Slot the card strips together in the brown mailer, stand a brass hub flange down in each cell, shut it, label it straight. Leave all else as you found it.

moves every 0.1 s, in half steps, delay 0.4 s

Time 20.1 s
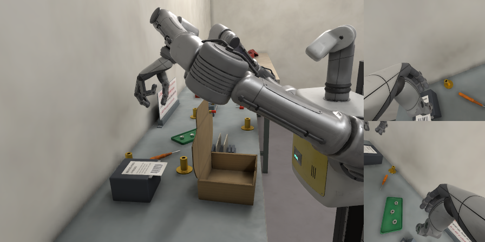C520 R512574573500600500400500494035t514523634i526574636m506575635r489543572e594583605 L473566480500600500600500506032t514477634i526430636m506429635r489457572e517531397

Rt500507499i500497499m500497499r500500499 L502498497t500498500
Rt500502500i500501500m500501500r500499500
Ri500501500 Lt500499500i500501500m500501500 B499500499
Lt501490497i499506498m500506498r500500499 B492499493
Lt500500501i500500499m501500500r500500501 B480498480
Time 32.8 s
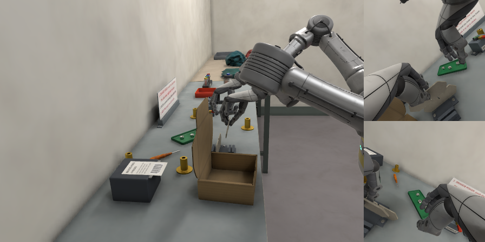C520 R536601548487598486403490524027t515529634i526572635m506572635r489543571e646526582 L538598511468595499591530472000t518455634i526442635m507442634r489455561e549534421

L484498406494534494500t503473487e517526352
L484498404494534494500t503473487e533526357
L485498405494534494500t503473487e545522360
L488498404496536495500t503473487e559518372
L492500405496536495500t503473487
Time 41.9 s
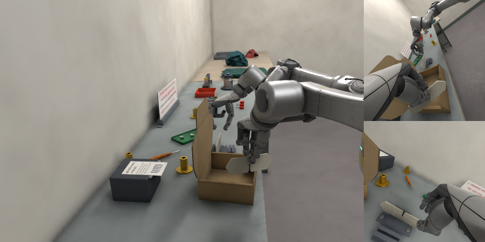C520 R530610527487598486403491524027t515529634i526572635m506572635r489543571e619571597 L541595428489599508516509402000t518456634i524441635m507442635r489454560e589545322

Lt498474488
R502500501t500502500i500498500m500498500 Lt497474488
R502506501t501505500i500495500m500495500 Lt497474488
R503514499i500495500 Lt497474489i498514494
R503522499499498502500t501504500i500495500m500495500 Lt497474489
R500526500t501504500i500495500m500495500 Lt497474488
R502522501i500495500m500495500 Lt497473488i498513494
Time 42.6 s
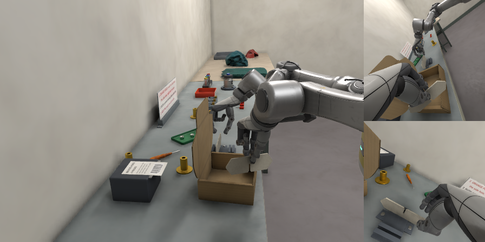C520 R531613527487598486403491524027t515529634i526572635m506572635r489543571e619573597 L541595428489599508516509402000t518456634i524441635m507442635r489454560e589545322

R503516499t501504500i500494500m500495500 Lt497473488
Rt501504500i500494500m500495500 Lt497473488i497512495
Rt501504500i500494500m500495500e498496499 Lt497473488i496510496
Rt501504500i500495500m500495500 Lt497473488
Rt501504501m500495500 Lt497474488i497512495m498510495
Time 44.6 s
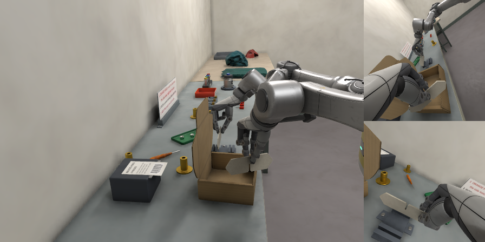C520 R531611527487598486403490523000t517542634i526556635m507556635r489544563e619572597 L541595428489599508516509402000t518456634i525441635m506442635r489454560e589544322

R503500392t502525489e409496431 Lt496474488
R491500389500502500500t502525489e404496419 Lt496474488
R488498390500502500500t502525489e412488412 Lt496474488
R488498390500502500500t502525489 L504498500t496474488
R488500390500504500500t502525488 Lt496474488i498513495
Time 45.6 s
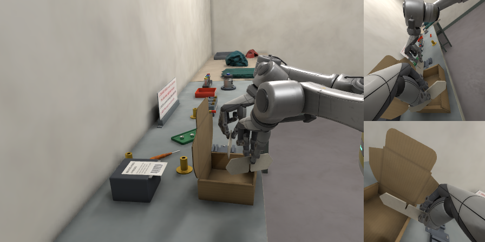C520 R534600479487598487404490527000t517542633i526556635m507556635r489547560e586561566 L541595428489599508516509402000t518456634i525442635m507442635r489454560e589544322

R502558501t502525489 L477502535501530498500t496474488m500509496
R502546501t502525489 L472504539501532498500t495474488i498513495
R503530499t502525489 L472504539503534499500t495474488
R504514500t502525489 L473502538503536499500t495474488
Rt502525489 L476504541503534499500t495474488i497511495m500510495
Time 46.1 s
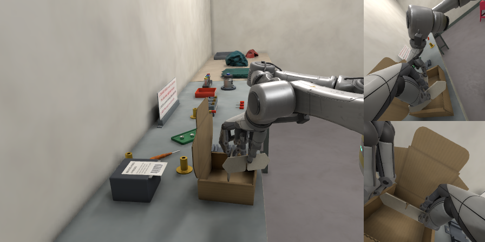C520 R533610463485598488405489529000t517542633i526555635m507556635r489547560e577566551 L539596431490599510507510401000t518456634i525441635m505442635r489454560e585543325

Rt502525489 L481510547503528499500t495474488
Rt502525489 L489516547503522499500t495474488
Rt502525489 L496514536500514500500t495474488
Rt502525489 L504510524t495474488
Rt502525489 Lt495474488
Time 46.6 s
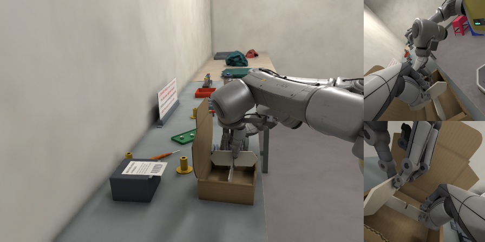C520 R533618463485598487405489528000t517542633i526555635m507556635r489547560e576571551 L531597442496599514475513404000t517456634i527442635m507442635r489454560e569543337

Rt502525489m499490495 L505500503t495474488
Rt502525489 Lt495474488
Rt502525489 Lt495474488
Rt502525489 Lt496474488
Rt502525489 Lt496474488
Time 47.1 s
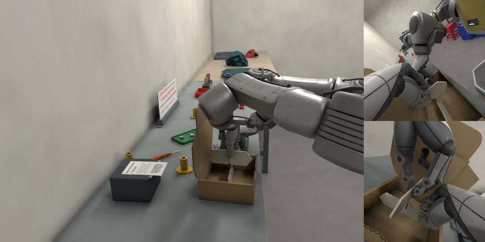C520 R533618463485598487405489528000t517542633i526555635m507556635r489547560e576571551 L530601450498599515465513407000t518456634i527442635m507442635r489454560e561545345

R502500501499502502500t502525489 L503502502502496501500t496474488
R501504503498504503500t502525489 L503508502501492503500t496474488
R499506502500506504500t502525489 L503514502501490503500t496474488
R500506500500506504500t502525489 L504516505502490504500t496474488
R502504501501504503500t502525489 L503518502t496474488
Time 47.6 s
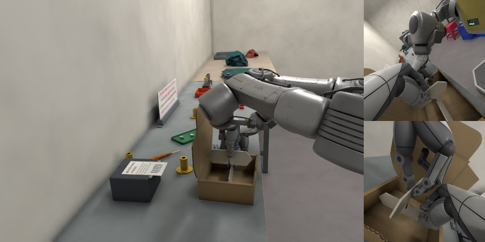C520 R533618463485598487405489529000t517542633i526555635m507556635r489547560e576571551 L530601450497599515465513407000t518456634i527442635m507442635r489454560e561545345

Rt502525489 L503518502t496474488
Rt502525489 L502518501t496474488e495502504
Rt502525489 L502518501t496474488
Rt502525489 L503518502t496474488
Rt502525489 L504520500t496474488
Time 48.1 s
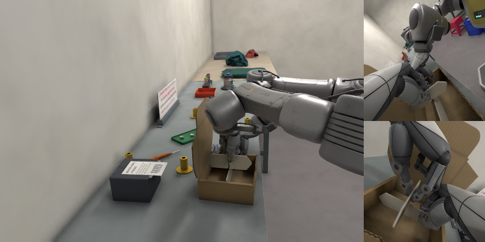C520 R532619464482598488406487533000t517542633i526555635m507556635r489547560e576573550 L530605450494599516472514405000t518456634i527442635m507442635r489454560e563545343

Rt502525489 L503520502t496474488
Rt502525489 L503518502t496474488
Rt502525489 L503518502t496474488
Rt502525489 L502516501t496474488
Rt502525489 L502510501t496474488
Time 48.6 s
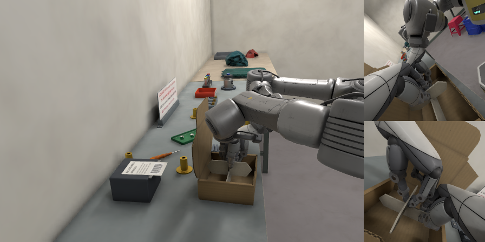C520 R532619464482598488406487533000t517542633i526555635m507556635r489547560e575573550 L530611450494599516471514405000t518456634i527442635m507442635r489454560e562547343

Rt502525489 Lt496475488m498511494
Rt502525489 Lt496475489
Rt502525489 Lt496475489
Rt502525489 Lt497476490m500510495
Rt503525489 Lt498488496i498506498m500505498
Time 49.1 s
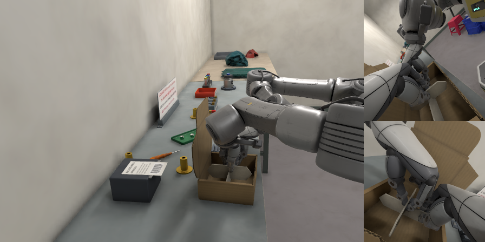C520 R532620464482598488406487533000t517542633i526556635m507556635r489547560e575573550 L530614450494598516471514405000t518455634i527442635m507441635r489454560e561548343

Rt503525489 Lt500500499i500499500m499500500
Rt503525489 L502498501t500501500m499500500
Rt503525489 L502486501m500499500
Rt503525489 L502476501498498499500t500501500i500499500
Rt503525489 L500470500493498496500t500501500m500499500
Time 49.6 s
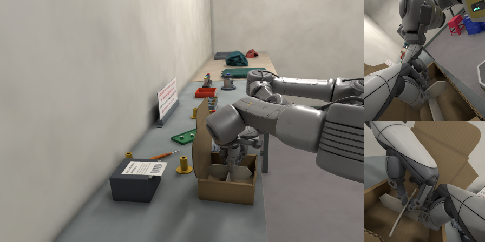C520 R532620464482598488406487533000t517542633i526556635m507556635r489547560e575573550 L530614450494599516471514405000t518455634i527441635m507441635r489454560e561548343

R503500502t503525489 L497474498487498491500t499505499i500495499m500495499r500501501e490480522
Rt503525489 L493486496480496487500t499505500i499496500r500502505
Rt503525489 L492496495480496487500r500503507
Rt503525489 L495498497485496490500m501499501r500502507
Rt503525489 L499498497490498493500r500501506
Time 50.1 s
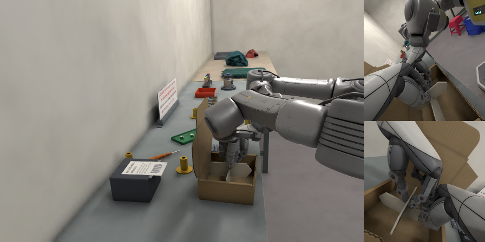C520 R532619463482598488406486533000t517542633i526555635m507557635r489547560e575573550 L530609450496599513473511404003t517458634i527438635m506439636r489454560e561547344

Rt503525489 L503498499t500501500
Rt503525489 L502498501
Rt503525489 Lm500502499
Rt503525489 Li499502499
Rt503525489 L503496499499500502500r500500501
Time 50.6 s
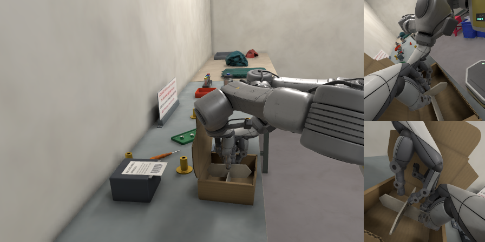C520 R532619463482598488406487533000t517542633i526556635m507557635r489547560e575573550 L528609448506600499476501403013t516463634i526434636m507434636r489457570e558543350

Rt503525489 L501490498m499502499
Rt503525489 L499492494
Rt503525489 L499498494
Rt503525489 L500504496i500500501
Rt503525489 L502508501
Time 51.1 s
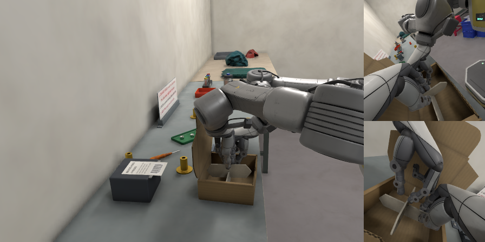C520 R532619463482598488406487532000t517542633i526556635m507557635r489547560e575573550 L528608448505600499476500403013t516463634i525435635m507434635r489457571e558543350

Rt503525489 L504510505
Rt503525489 L504508505i501499500m501500501
Rt503525489 L503508502
Rt503525489 L503510502m500498501
Rt503525489 L503510502i500498500
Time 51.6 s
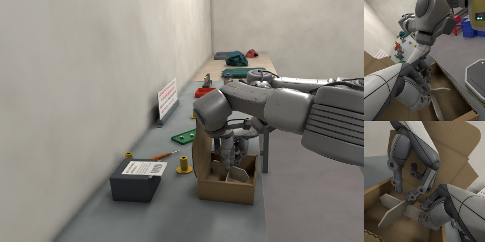C520 R532620464482598488406487533000t517542633i526556635m507556635r489547560e575573550 L527609447505600499476500403011t516463634i525436636m506436635r489457572e558544349

Rt503525489 Li500497501m500496502
Rt503525489 Lm500495502
Rt503525489 Li501496502m501494503
Rt503525489 Lt500501500i501495501m501492503
Rt503525489 L503502502t499503500i500492501m501489503
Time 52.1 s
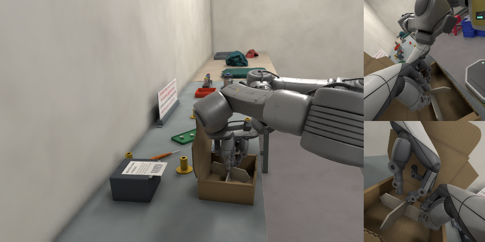C520 R532620464482598488406487533000t517542633i526556635m507556635r489547560e575573550 L528610448505600499476500403009t516463634i525437634m506439634r489457572e558544350

Rt503525489 L503494502i500492501m500489503
Rt503525489 L508488503506504506500i500492501m500488503
Rt503525489 L515490507517508514500i500500501
Rt503525489 L518496509524508515500i500503500
Rt503525489 L515498507520506513500i500504499m500501500e514508478
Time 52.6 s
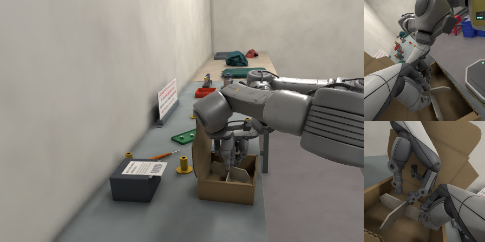C520 R532620464482598488406487533000t517542633i526555635m507556635r489547560e575573550 L527610448505600499476500403015t516465634i526432635m507436634r489457572e558544350

Rt503525489 L509498504512504508500i500503499m500505499
Rt503525489 L505498503505502503500m500506498
Rt503525489
Rt503525489
Rt503525489 Lt500501500
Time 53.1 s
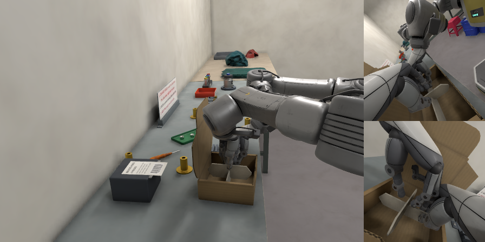C520 R532619463482598488406487533000t517542633i526555635m507556635r489547560e575573550 L530608449495599514470512405021t516466634i526432635m507427637r489457572e561546344

Rt503525489 L503502502t500497500i500504500m500503500
Rt503525489 L504510505t501496500i500505500m500504500
Rt503525489 L504514505500502500500i500505500m500504500
Rt503525489 L504516505t501496500i500505500m500504500
Rt503525489 L502510504t501497500i500505500m500504500
Rt503525489 L503504502t501497500i500505500m500504500
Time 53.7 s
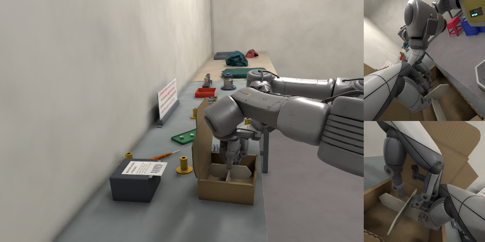C520 R532619463482598488406487533000t517542633i526555635m507556635r489547560e575573550 L530609450495599515470513406017t516466634i526433635m507433635r489457572e562546343

Rt503525489 Lt501497500i500505500m500505500
Rt503525489 Lt501497500i500504500m500505500
Rt503525489 L502498501501500498500t500498500m500505500
Rt503525489 Lt501488496i498507497m499505497r500499498
Rt503525489 Lt503475489i496512494m499509493r500500497
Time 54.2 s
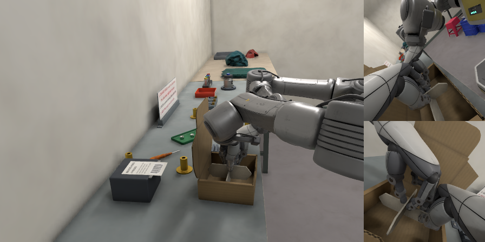C520 R532619464482598488406487533000t517542633i526555635m507556635r489547560e575573550 L530612450495599515469513406004t517460634i526441636m507439635r489457572e561547344

Rt503525489 Lt504467483i495516492m499513491r500500497
Rt503525489 Lt504469484r500500497
R503500502t503525489 L503498502496496502500t503470486i497519492m498513493r500500497
R504504500497502501500t503525489i495486493 L505500503494492506500t503471486i499519491r500500497
R506504502t503525489 L506500506493488507500t503471486r500499497
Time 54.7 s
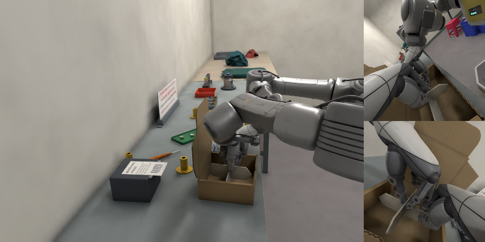C520 R532619463482598488406487533000t517542633i526555635m507556635r489547560e575573550 L530612450496599516469514406000t517458634i526444635m506443635r489456570e561548344

Rt503525489 L506502506491486506500t503471486r500499497
Rt503525489i498485493 L507504504495490504500t503470486i495517493r500499497
Rt503525489 L505506503t503470486i495516493r500499497
Rt503525489 L503508502499500502500t503470485i495517492
R502498501t503525489i494487494 L502508501t503470485r500499498
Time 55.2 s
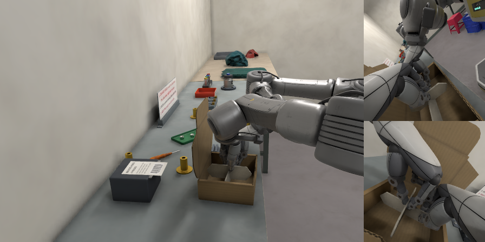C520 R532620463481597487407487534000t517542633i524556635m507556635r489547560e575574550 L530613451492599512474509404000t517457633i526444636m507443634r489456565e561545345

Rt503525489 L502506501t503469485i493514493m498514492r500498499
Rt503525489 Lt503469485i492512494
Rt503525489 Lt503469485
Rt503525489i496486494 Lt503469485i494516493m503512493
Rt503525489 Lt502471487i496518492m504511494
